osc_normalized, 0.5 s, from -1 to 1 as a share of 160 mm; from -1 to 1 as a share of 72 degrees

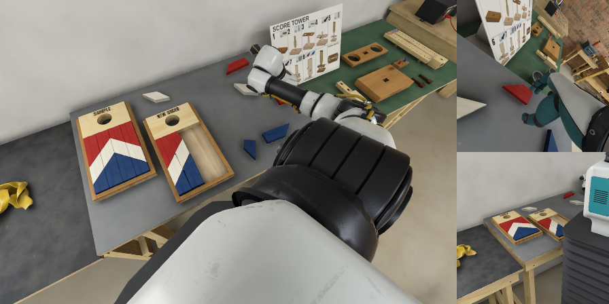R 295 -652 64, 0 0 -100, -33 -94 -1, 55, tips 15 12 124, 23 82 125, 6 82 125, -10 40 66, -22 39 60. Base. Head -48 60. Camera 36 -56 667, 33 -37 -87, -74 -67 0

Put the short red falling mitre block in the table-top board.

[-0.003, -0.140, -0.045, 0.004, 0.003, -0.052, -0.14, 0.000, 0.000, 0.000, 0.000, 0.000, 0.000, 0.000, 0.000, 0.000, 0.000, 0.000, 0.000, 0.000, 0.000, 0.000, 0.000, 0.000, 0.000, 0.000, 0.000]
